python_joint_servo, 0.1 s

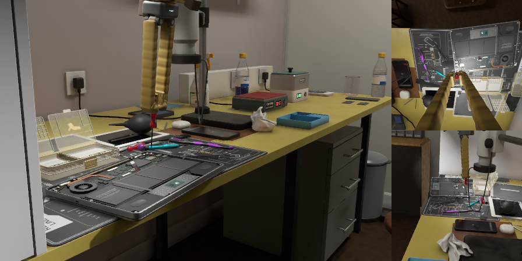R joints 11 28 103 1 42 166, 859 -163 136, 12 -2 -99, -4 100 -2, 12. Camera 305 569 274, 51 -84 -22, -86 -52 0
arm.servo_j([0.194, 0.490, 1.804, 0.011, 0.727, 2.902])
arm.gripper.move(0.012)

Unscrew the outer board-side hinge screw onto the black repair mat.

arm.servo_j([0.195, 0.494, 1.805, 0.011, 0.723, 2.899])
arm.gripper.move(0.000)
